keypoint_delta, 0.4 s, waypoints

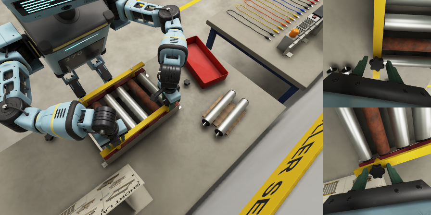R -166 765 262, -1 100 0, 83 1 55, 52. L 51 765 452, 1 100 0, -51 0 86, 52. Base. Camera 1716, 3 87 49, 100 -3 0

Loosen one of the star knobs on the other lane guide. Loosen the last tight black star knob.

R500500500492501565507501435 L500500500565500505435501496 B500500500
